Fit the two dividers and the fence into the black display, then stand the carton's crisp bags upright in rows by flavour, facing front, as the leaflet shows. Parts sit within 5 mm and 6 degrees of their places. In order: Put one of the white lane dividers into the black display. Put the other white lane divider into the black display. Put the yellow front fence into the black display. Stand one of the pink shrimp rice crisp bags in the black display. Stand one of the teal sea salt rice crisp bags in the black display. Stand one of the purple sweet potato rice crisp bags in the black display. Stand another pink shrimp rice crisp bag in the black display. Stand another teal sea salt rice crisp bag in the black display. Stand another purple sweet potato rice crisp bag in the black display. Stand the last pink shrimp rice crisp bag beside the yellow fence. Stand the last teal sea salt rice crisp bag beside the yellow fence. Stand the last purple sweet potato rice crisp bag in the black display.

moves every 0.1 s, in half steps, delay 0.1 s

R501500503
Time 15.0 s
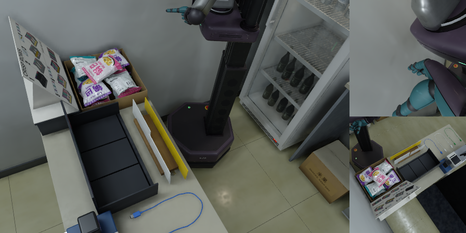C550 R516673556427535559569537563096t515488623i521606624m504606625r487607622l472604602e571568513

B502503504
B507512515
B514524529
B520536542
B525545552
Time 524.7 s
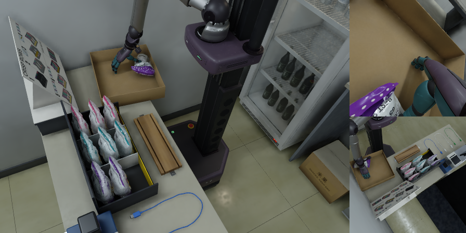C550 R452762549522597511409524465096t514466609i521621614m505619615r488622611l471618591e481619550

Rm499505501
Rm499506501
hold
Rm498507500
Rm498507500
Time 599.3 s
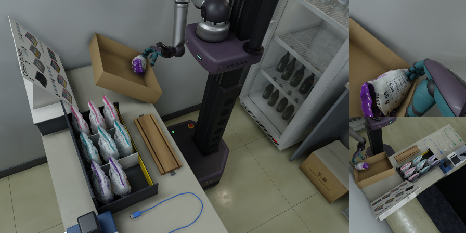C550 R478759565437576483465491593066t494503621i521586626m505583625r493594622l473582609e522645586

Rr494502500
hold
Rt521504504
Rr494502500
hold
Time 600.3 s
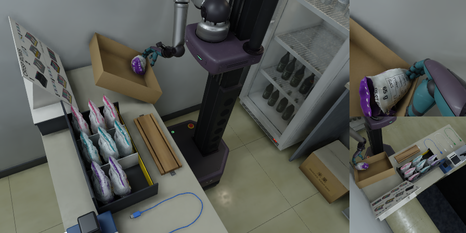C550 R478759565437576484465492593067t494504621i520587626m505584625r493595622l473582609e522645586

hold
hold
hold
hold
hold
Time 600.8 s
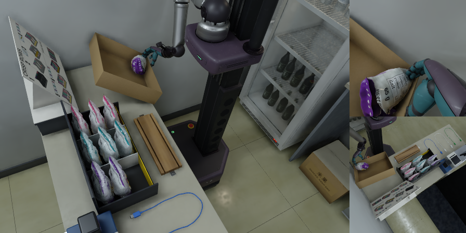C550 R478759565437576484466492594067t494504621i520587626m505585625r493595622l473582609e522645586

hold
hold
hold
hold
hold
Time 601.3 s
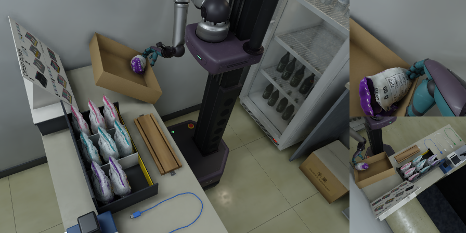C550 R478759565437576484466492594068t494504621i520588626m505585625r493595622l473582609e522645586

hold
hold
hold
hold
hold
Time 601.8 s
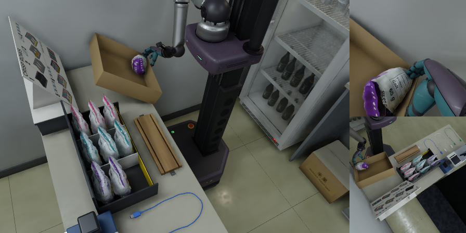C550 R478759565437576484466492594069t494503621i520589626m505585625r493595622l473582609e522645586

hold
hold
hold
Rt521505504
Rt521506504
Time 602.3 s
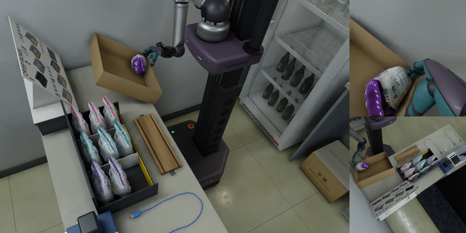C550 R478759565437576484466492594070t494503621i520589626m505587625r493595622l473582609e522645586

hold
hold
hold
hold
Rt521505504
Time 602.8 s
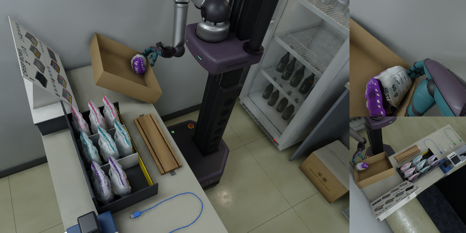C550 R478759565437576484466492594070t494503621i520589626m505587625r493595622l473582609e522645586

hold
hold
hold
hold
hold
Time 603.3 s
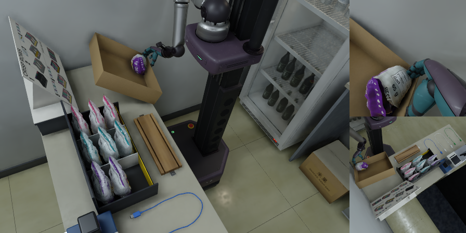C550 R478759565437576484466492594069t494503621i520589626m505587625r493595622l473582609e522645586

Rt521504504
hold
hold
hold
hold
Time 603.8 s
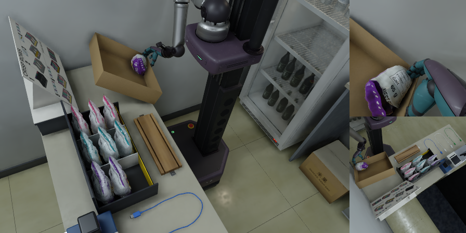C550 R478759565437576484466492594069t494503621i520588626m505586625r493594622l473582609e522645586

hold
hold
hold
hold
hold
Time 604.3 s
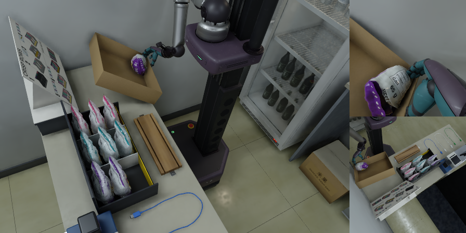C550 R478759565437576484466492594069t494503621i521588626m505586625r493595622l473582609e522645586

hold
hold
hold
hold
hold
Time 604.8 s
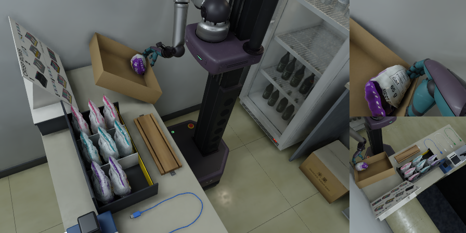C550 R478759565437576484466492594069t494503621i521588626m505586625r493595622l473582609e522645586

hold
hold
hold
hold
hold
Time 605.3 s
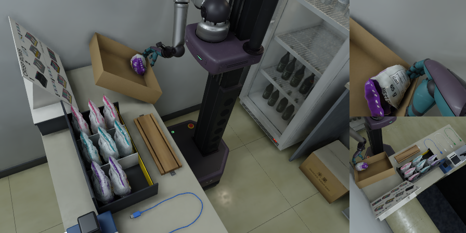C550 R478759565437576484466492594068t494503621i521587626m505586625r493595622l473582609e522645586

hold
hold
hold
hold
hold
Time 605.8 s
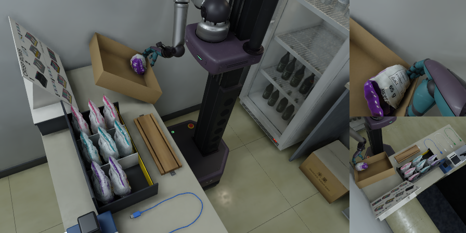C550 R478759565437576484466492594068t494503621i521587626m505585625r493594622l473582609e522645586

hold
hold
hold
hold
hold
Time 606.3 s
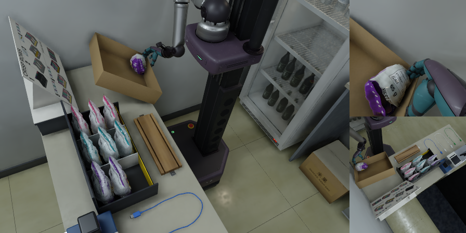C550 R478759565437576484466492594068t494503621i521588626m505585625r493594622l473582609e522645586

hold
hold
hold
hold
hold
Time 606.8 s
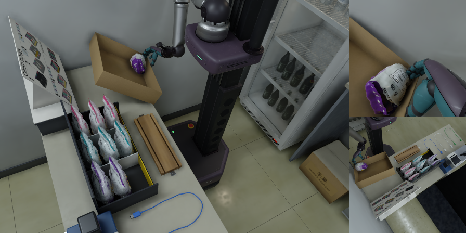C550 R478759565437576484466492594068t494503621i521588626m505585625r493594622l473582609e522645586

hold
hold
hold
hold
hold
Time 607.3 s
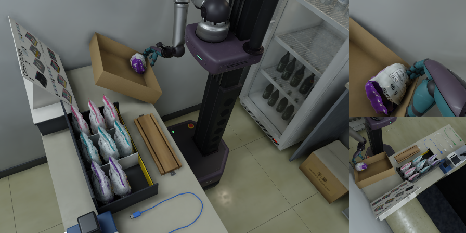C550 R478759565437576484466492594068t494503621i521587626m505585625r493594622l473582609e522645586

hold
hold
hold
hold
R488498498499506492500
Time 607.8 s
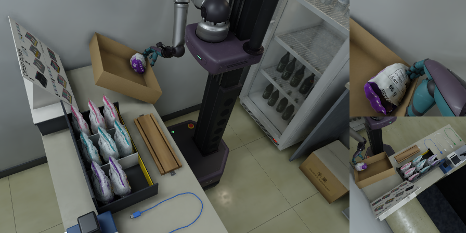C550 R478759565437576484466492594067t494503621i521586626m505585625r493594622l473582609e522645586

R485492495504504487500
R481486494507502483500
R481482494509502481500
R483482495510502479500
R483484493512502480500
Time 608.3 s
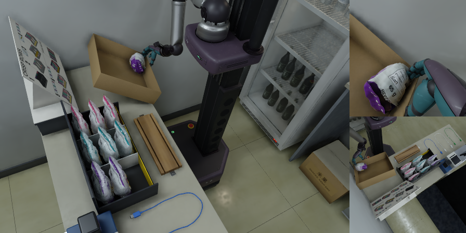C550 R476757564444581486463490592067t496503621i520585626m505585625r493594622l473582609e518641584

R483484495512500480500
R483484495510500479500
R481484494510500479500
R481486492510500479500
R481486492510500479500
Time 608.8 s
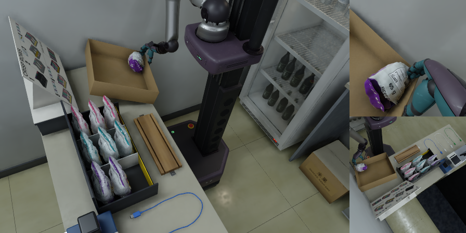C550 R474754563456589493458487590066t499503622i520584626m505586625r492595622l473582609e509633580

R483488493510500479500r495503499
R481488492510498479500r495503499
R481490492510498479500i501501500e467472470
R479490492510498479500r495501500e465470467
R479490492510498479500
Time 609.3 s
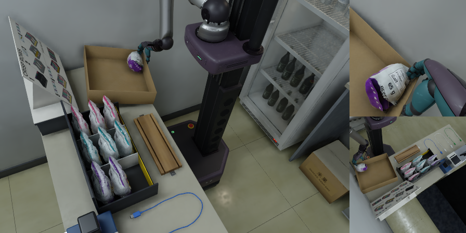C550 R472751562469595499452485587067t503503623i520584626m504586625r492598621l473582609e501626573

R479490492510496479500
R481492492509496481500
R487494496r496501500
hold
Rr496501500
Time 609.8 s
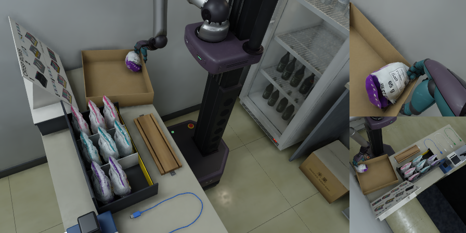C550 R469749561482598505447486583066t506504624i520586625m504585625r491598622l473582609e494620566

hold
R500500500500504498500
hold
hold
hold
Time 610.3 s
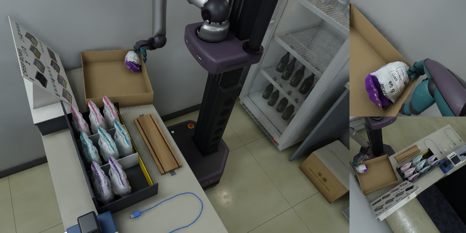C550 R469749561483598506447486583067t507504624i520587625m504586625r492598622l473582609e494620566

hold
hold
hold
hold
hold
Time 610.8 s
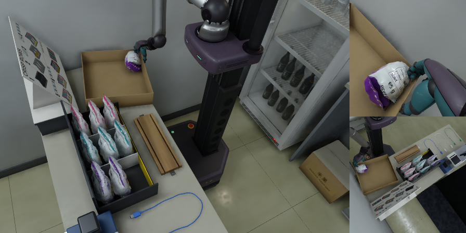C550 R469749561484598506447486583067t507504624i520587625m504586625r492598622l473582609e494620565

hold
hold
hold
hold
hold
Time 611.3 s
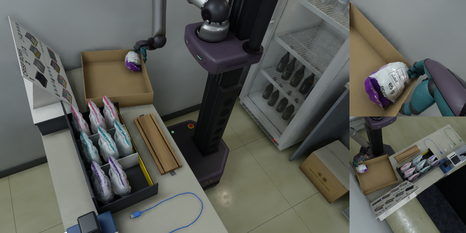C550 R469749561484598506447486583068t507504624i520587625m504587626r492598622l473582609e494620565

R500494502500496502500
R500488502500488502500
R500482502500484500500
R500480500500484500500
R502474500498488500500
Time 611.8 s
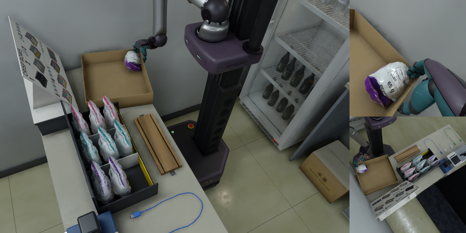C550 R469747561483598505442486580068t510504624i520587625m504587625r491597622l473582609e495618566

R502466500498492500500
R502456500
R502454498r497502500
R501456496t501498500i501503500m500503500r499492500l500506500
R500462498i500504500l500507500
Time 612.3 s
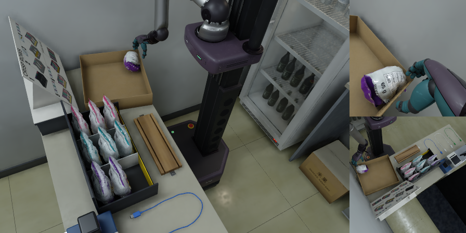C550 R469740561483599503437487576064t515507625i521585626m504586625r488598622l473582609e497609565

R500474498
R502486498
hold
hold
hold
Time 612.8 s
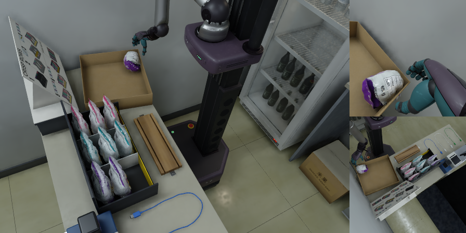C550 R469735561483599503437487576070t515505625i521589626m504589625r487590622l473589609e499604563

hold
hold
hold
hold
hold
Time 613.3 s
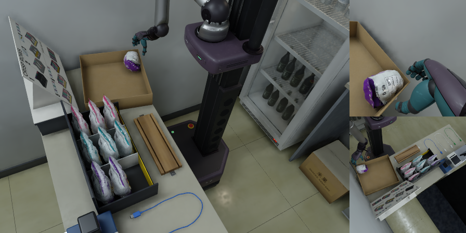C550 R469735561483599503437487576070t515505625i521589626m504589625r487590622l473589609e499604563

hold
hold
hold
hold
hold
